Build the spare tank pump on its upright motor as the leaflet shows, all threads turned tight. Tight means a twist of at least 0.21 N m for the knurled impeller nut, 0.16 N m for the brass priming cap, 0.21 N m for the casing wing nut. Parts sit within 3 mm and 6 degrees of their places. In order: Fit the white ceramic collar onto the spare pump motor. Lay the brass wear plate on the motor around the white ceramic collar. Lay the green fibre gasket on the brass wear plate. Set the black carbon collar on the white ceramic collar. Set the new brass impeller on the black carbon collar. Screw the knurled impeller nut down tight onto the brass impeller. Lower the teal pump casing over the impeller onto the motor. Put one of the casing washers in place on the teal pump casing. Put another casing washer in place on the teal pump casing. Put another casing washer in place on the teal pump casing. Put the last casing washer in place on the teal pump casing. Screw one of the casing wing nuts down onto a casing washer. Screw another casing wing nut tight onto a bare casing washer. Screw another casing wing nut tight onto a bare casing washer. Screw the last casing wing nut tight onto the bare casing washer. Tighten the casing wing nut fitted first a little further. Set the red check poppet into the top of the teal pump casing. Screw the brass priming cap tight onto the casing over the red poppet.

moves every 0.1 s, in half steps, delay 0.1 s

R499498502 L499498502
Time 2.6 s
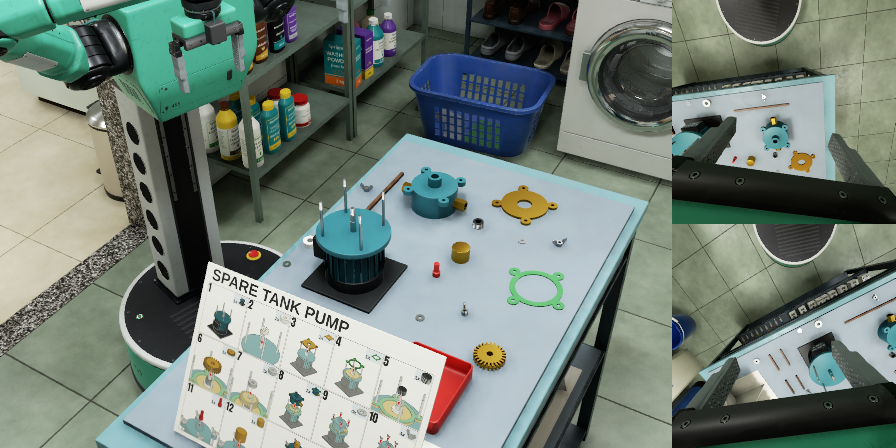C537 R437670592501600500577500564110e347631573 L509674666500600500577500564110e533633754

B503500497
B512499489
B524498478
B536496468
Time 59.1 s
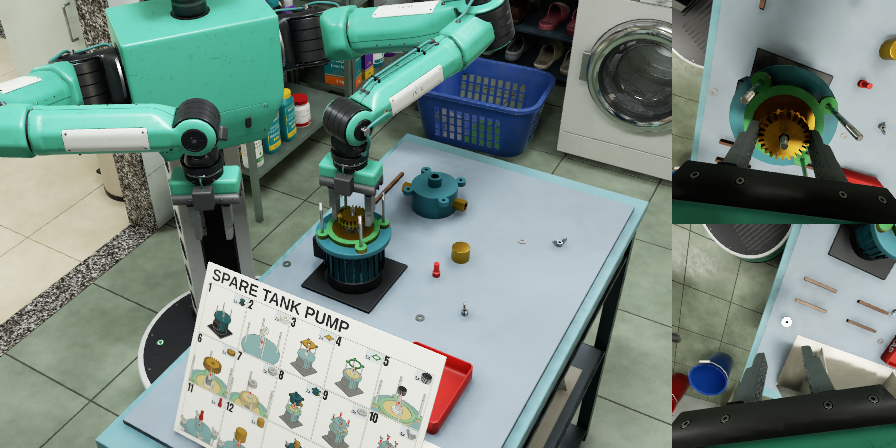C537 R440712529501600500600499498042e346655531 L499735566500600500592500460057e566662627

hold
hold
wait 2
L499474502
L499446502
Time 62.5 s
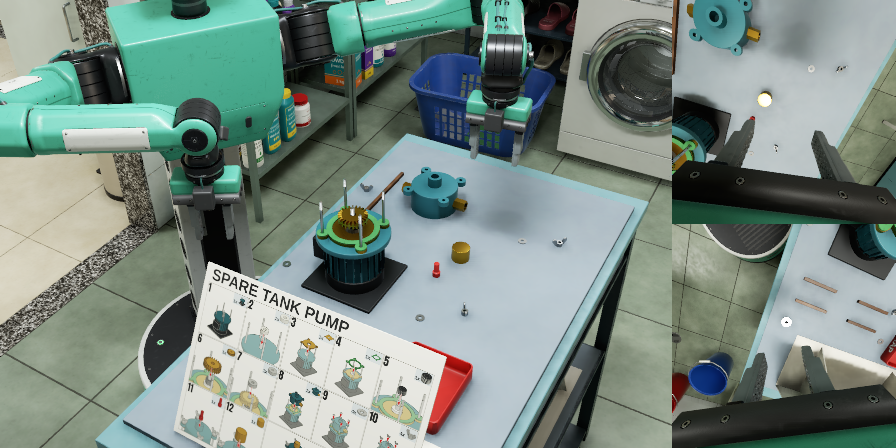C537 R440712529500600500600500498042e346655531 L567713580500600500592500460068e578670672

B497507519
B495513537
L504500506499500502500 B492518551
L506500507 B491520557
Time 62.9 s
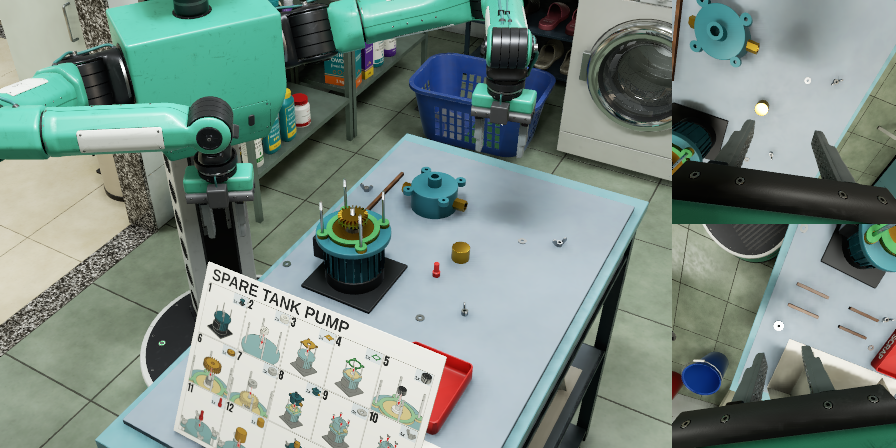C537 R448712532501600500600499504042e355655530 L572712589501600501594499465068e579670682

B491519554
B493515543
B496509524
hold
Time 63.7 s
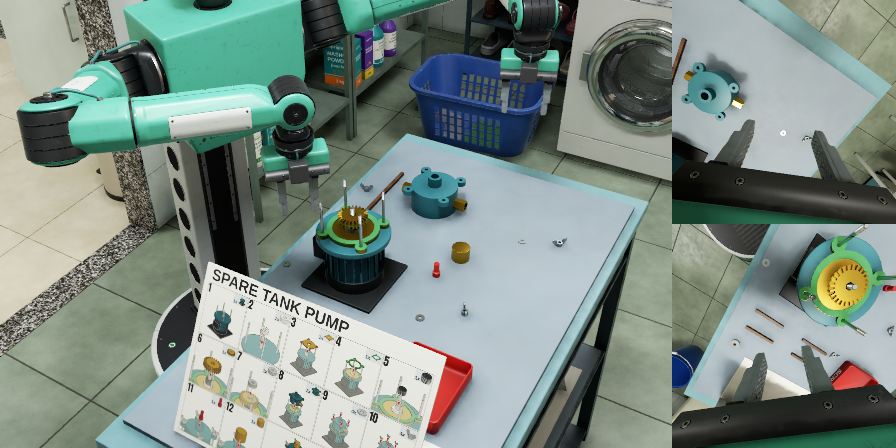C537 R475712546501600500598499520042e384655529 L589712623500600500598500481068e580670716

hold
hold
hold
hold
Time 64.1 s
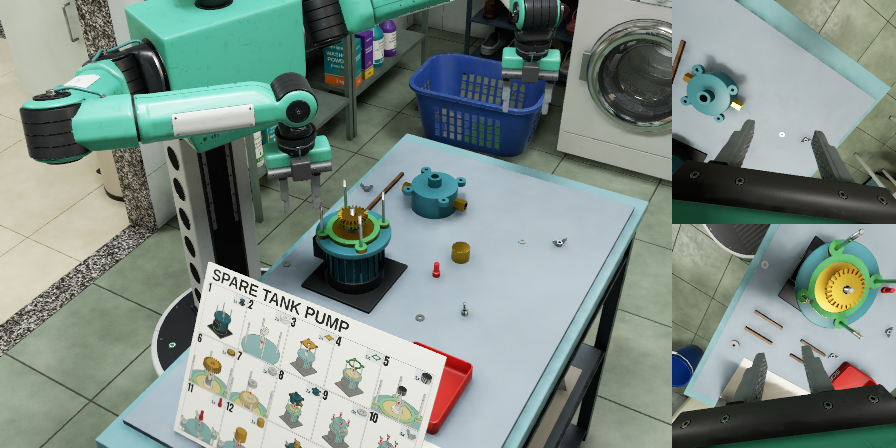C537 R476712547500600500598500520042e385655529 L590713624500600500598500481068e580670716

hold
R480516494500504500540
R463534484500506500540
R440554471500510500536
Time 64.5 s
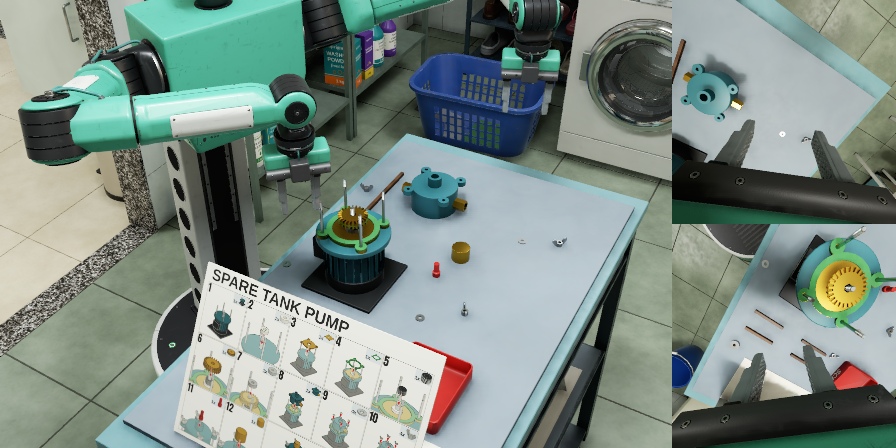C537 R475713546500600500598500519056e383656529 L590713624500600500598500481068e580670716

R427566462500514500500
R417574458500516500500
R417574458500516500500e420536500
R416574459500516500500
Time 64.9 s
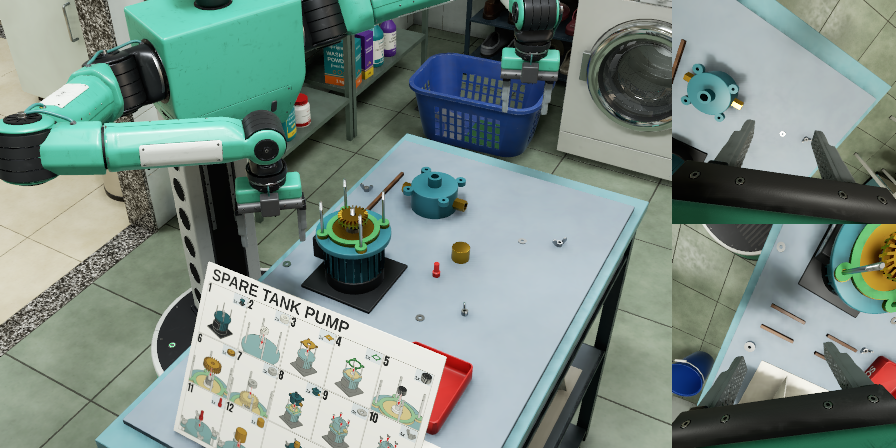C537 R461726539500600500599500510092e369664527 L589713624500600500598500481068e580670716

R418572460498516499500
R419576459500516500500
R424578462500514500500
R437574469500512500500
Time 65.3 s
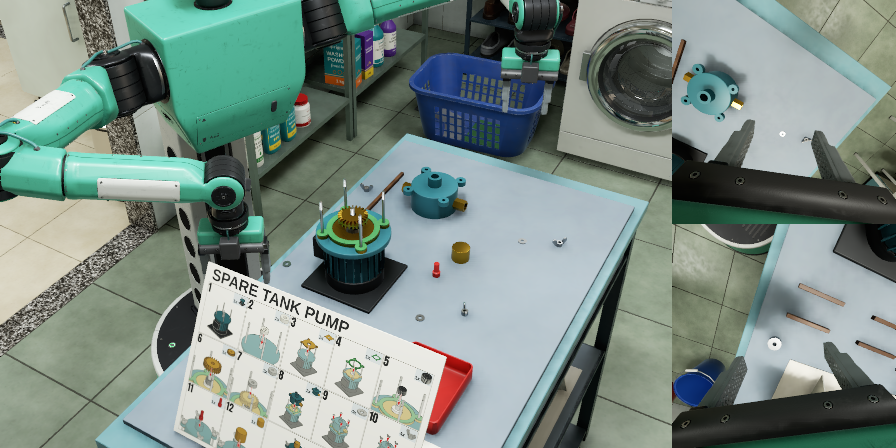C537 R445742530501600500600499498092e352672529 L589712624500600500598500481068e580670716

R453566477500510500500
R472552488e488514504
R486536495e503508499
R497516498
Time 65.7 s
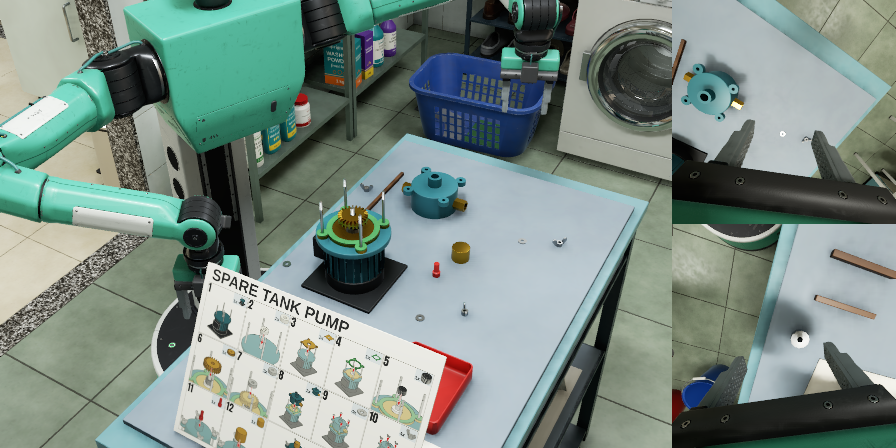C537 R434757525501600500600499491092e344679531 L589712624500600500598500481068e580670716

hold
R499498502
hold
hold
hold
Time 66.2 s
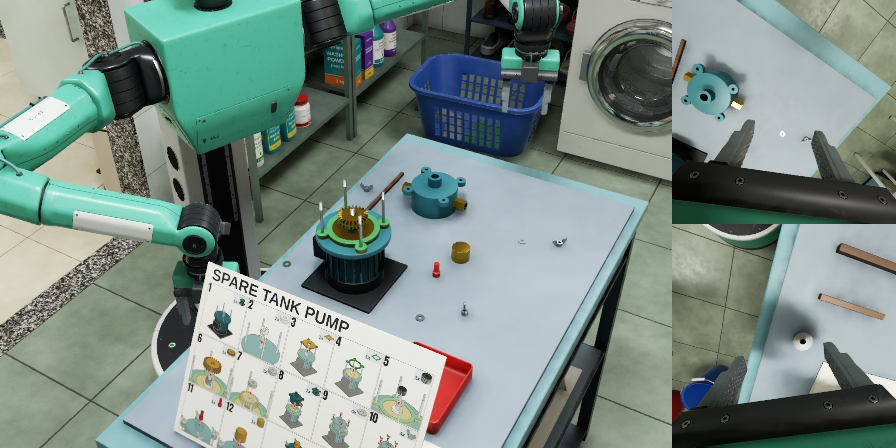C537 R434759524501600500600499491092e344679531 L589712624500600500598500481068e580671716

hold
R500498500
hold
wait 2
R506514502500498500484
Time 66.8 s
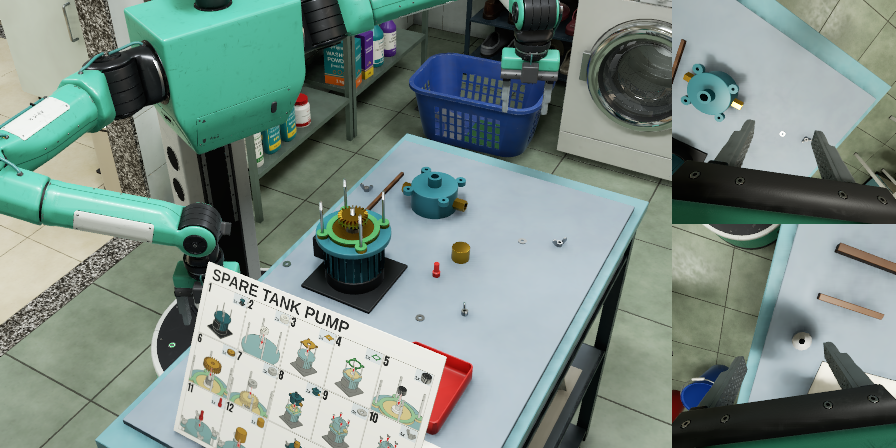C537 R434759524501600500600499491092e344679530 L589713624500600500598500481068e580671716

R514530500500496500500
R512540501
R503544502
R499538502
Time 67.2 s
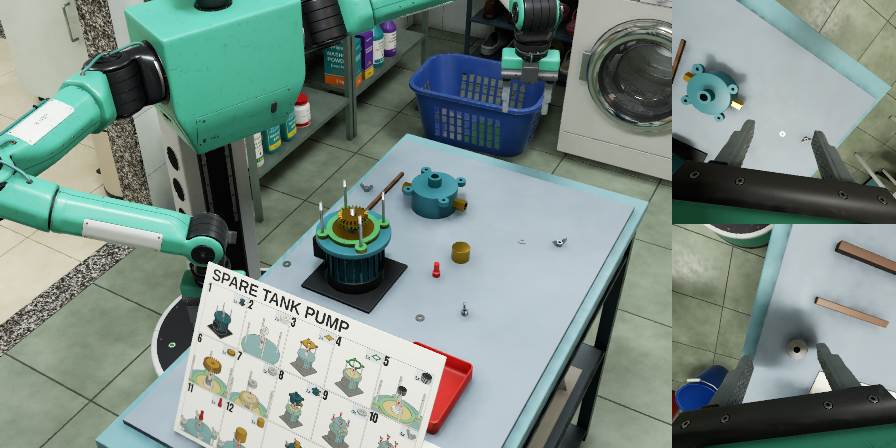C537 R437765524500600500600500493076e348681529 L590713624500600500598500481068e580671716

R496530502
R497516501
hold
hold
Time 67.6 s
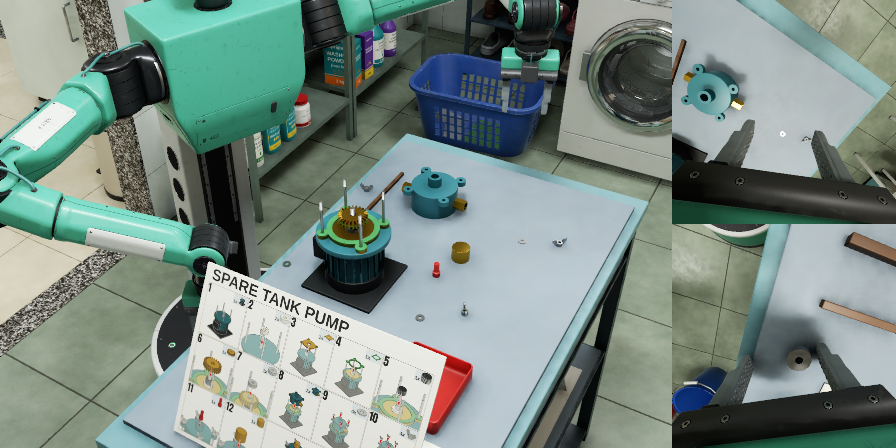C537 R436771524501600500600499493076e349684529 L589712624500600500598500481068e580671716

R497504501500500500460
R497504501500500500460
R497504501500500500460
R500504500500500500475
